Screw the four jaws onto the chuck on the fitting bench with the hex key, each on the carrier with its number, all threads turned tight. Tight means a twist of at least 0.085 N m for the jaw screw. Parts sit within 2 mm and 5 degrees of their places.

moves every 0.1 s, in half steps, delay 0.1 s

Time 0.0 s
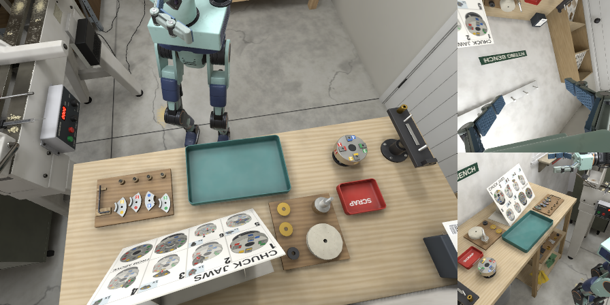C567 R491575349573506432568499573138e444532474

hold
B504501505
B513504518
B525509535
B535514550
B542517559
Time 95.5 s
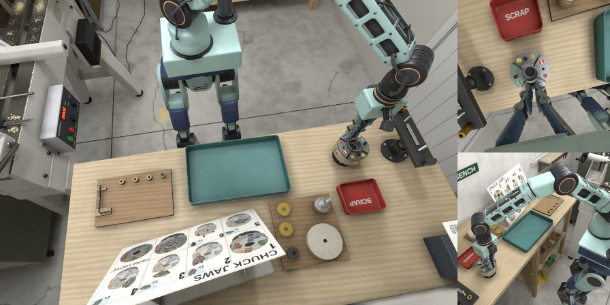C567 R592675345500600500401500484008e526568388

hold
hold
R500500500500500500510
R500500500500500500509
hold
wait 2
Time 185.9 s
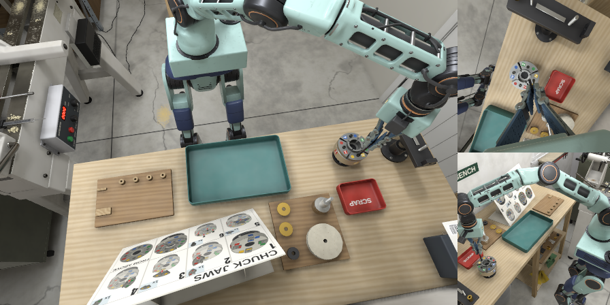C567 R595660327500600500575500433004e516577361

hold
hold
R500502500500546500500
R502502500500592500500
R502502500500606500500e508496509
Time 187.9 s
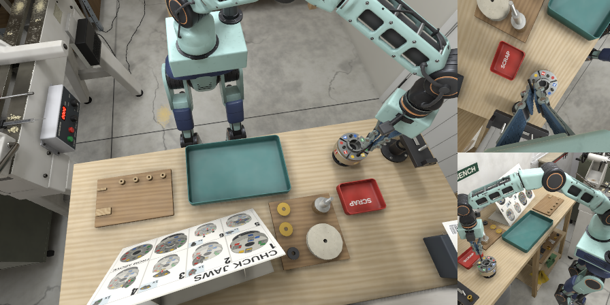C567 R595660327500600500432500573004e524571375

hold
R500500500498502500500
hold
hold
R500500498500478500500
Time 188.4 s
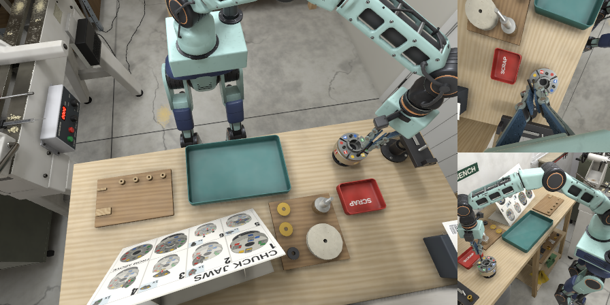C567 R595660327500600500435500576004e524571375

R500498498500458500500
R500488500500468500500
R500480500500480500500
R500480500500452502500
R502486502502416502500
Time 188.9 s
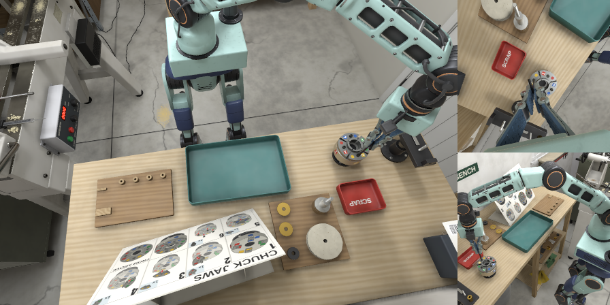C567 R595657327500600499417500555004e523570374

R505490505502398502500
R506492509502396502500
R511494514502394500500
R511498516502396500500
R513500518500394502500
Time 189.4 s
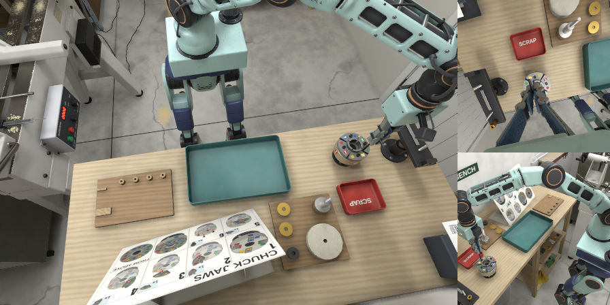C567 R596655329500600500404500472004e521571371

R516500520500394502500
R516500522500394500500
R514500520502396500500
R511500516502396500500
R511502514500396502500
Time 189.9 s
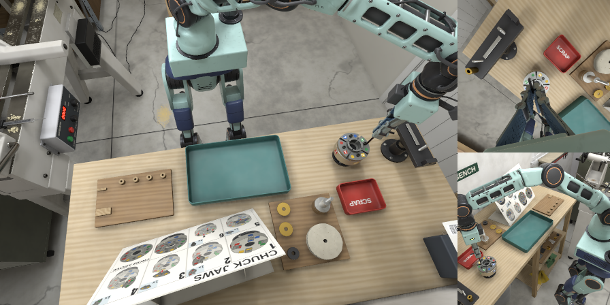C567 R600655335500600500481500402004e521573369

R508500511500396502500e496514487
R505498507500394500500
R502500500502396500500
R500500500502396500500
R500500500500394502500
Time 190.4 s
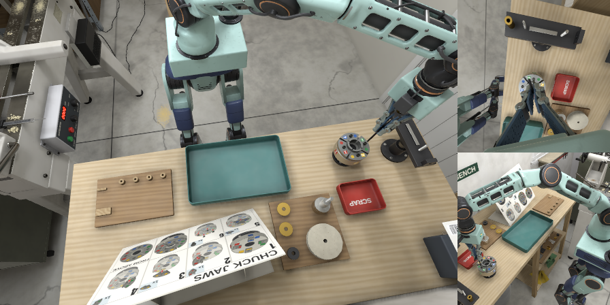C567 R602655337500600500565500424004e520576366

R500502502500394502500
R500502500500396500500
R500500500500402500500
R500498500500440500500
R500500500500478500500
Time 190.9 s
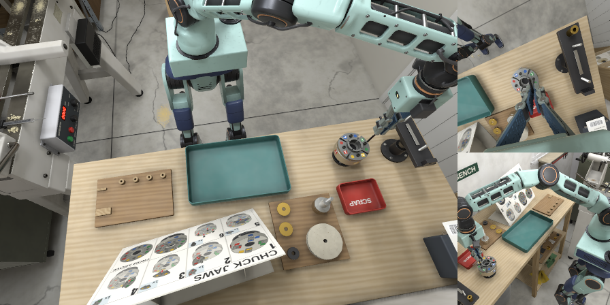C567 R602655337500600500599500512004e519578363

hold
hold
R500508500
R500516500
R498516500
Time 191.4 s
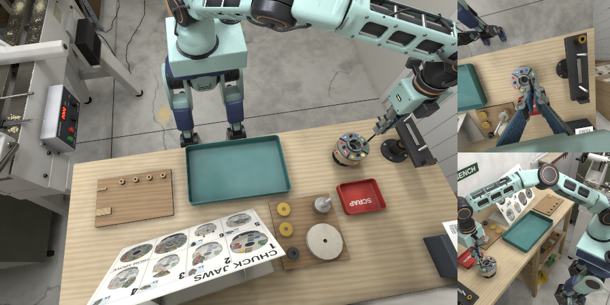C567 R602655337500600500598500521004e519578363

R500512500
R500510500
R500510500
hold
hold
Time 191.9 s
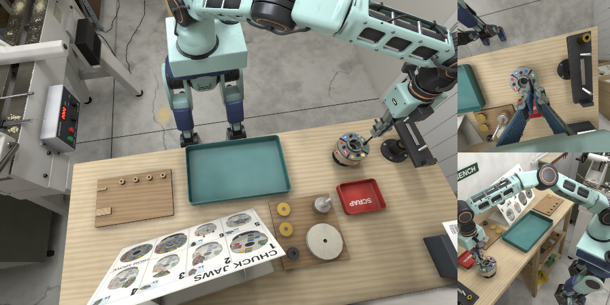C567 R602659337500600500598500521004e518579362

R500502500500546502500e504504501
R500502500500594500500
R500502500500610500500
R500502500500608500500
R500502500500608500500
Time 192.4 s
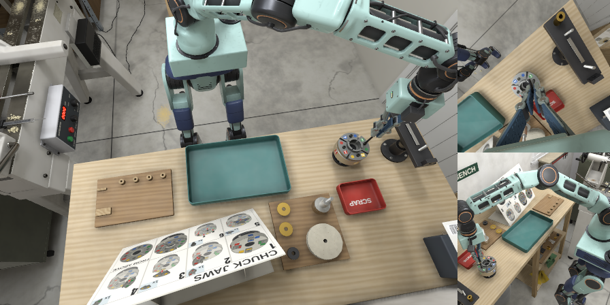C567 R602659337501600500594500466004e519578364

R500500500498610500500
R500500500498610500500
R500500500498610500500
R500500500500610500500
R500500500500610500500
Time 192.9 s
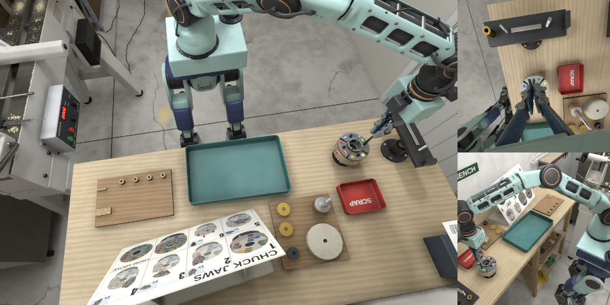C567 R602659337500600500508500400004e522574369

R500500500498610500500e508498513
R500500502498610500500
R500500500500610500500
R500500500500610500500
R500500500498610500500
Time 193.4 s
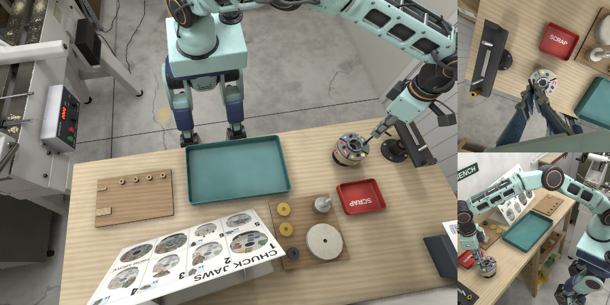C567 R602659337500600500424500435004e524573372

R500500502498610500500
R498498502498610500500
R498498502498610500500
R498498502498608500500
R500498500498608500500
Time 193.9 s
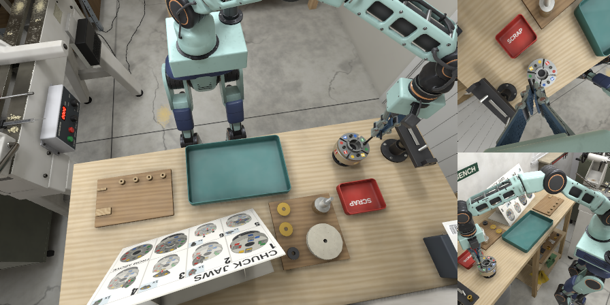C567 R602659337500600500406500534004e527572378

R500498500500612500500
R498496500498602498500
R498490502498554500500
R500484502500500500500
R500490500500446502500
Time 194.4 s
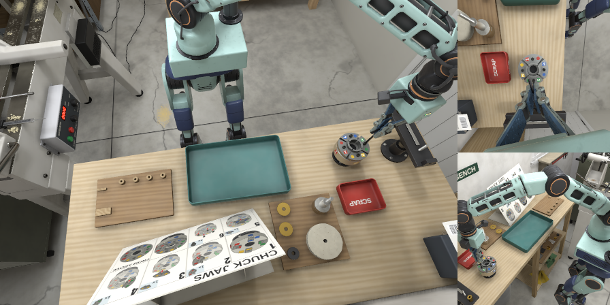C567 R602658337500600500463500593004e529571382

R500498498500408502500
R500500498502392502500
R500500500502390500500e485502474
R500500500502390500500
R500500498502390500500
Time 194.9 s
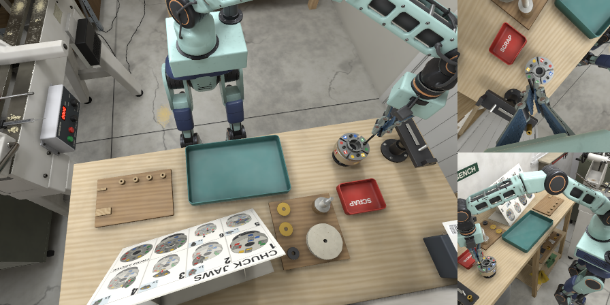C567 R602657337500600500405500530004e526571377

R500500500502390502500
R500500500502390502500
R500500500500392500500
R500500500500392500500
R500500500500390502500
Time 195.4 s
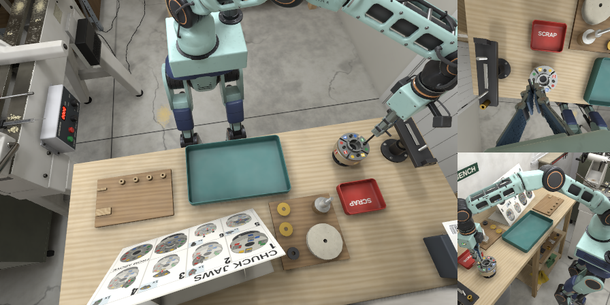C567 R602657337500600500426500433004e523573373

R500502500502390502500
R500502500502388502500
R500500498502388500500
R500500500500390500500
R500500500500390500500e490510479
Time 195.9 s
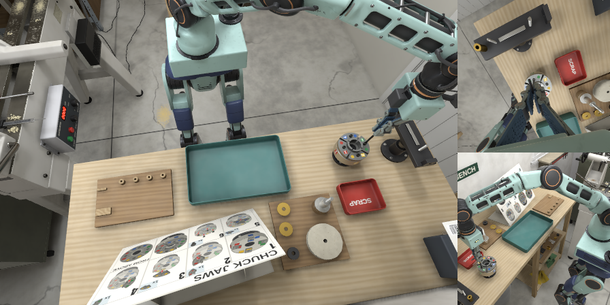C567 R602657337500600501522501402004e521575368

R500500500500390502500
R500500500502390502500
R500500500502390500500
R500502500502398500500
R500504500500436500500
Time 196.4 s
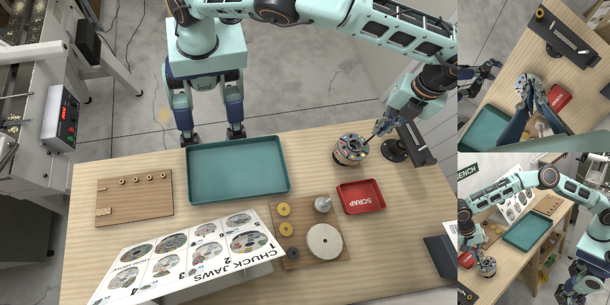C567 R602657337500600501592501460004e520578365

R500508500500478500500
R500510500
R500510500
R500508500500500500500
hold
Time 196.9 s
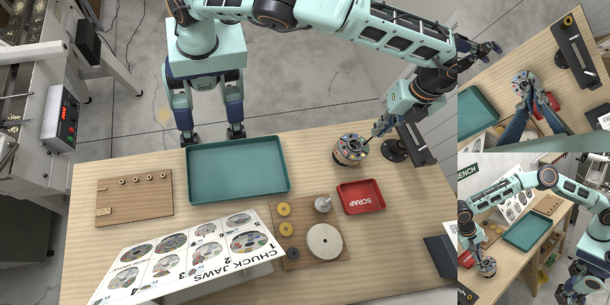C567 R602659337500600501599500487004e520579363

hold
R500502500500546500500
R500502500498592500500
R500502502498608500500
R500502500498610500500e506492511
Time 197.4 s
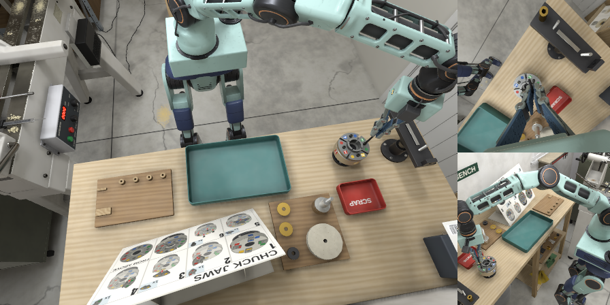C567 R602659337500600500584500446004e520578365

R500502500500610500500
R500500500500610500500
R500500500500610500500
R500500502498610500500
R500500502498610500500
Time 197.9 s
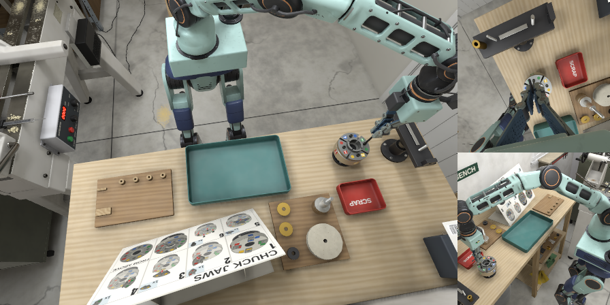C567 R602659337500600501495501400004e522575369

R500500500498610500500
R500500500500610500500
R500500500500608500500
R500500502498610500500
R500500502498610500500
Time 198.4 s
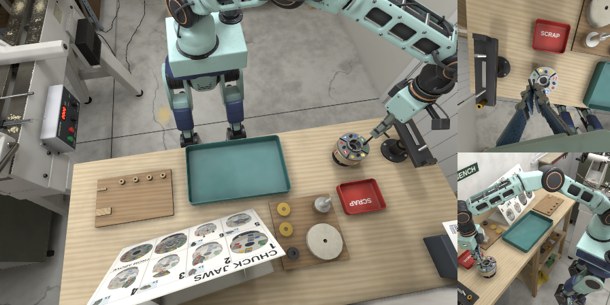C567 R602659337500600501411500454004e525573373

R500500502498610498500
R500500500498610498500e504496511
R500498500500610500500
R500498500500610500500
R500498502498610498500
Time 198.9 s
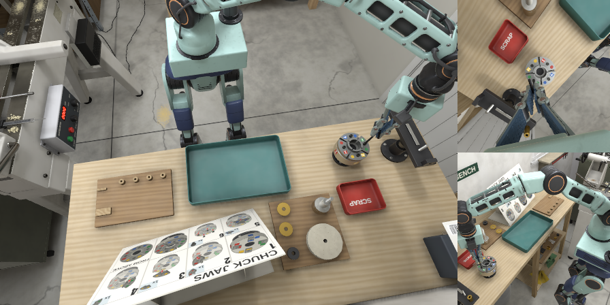C567 R602659337500600501422499563004e528572379

R498498502498610498500
R500498502498610500500
R500498502500600500500
R500490502500554500500
R500484502500500500500
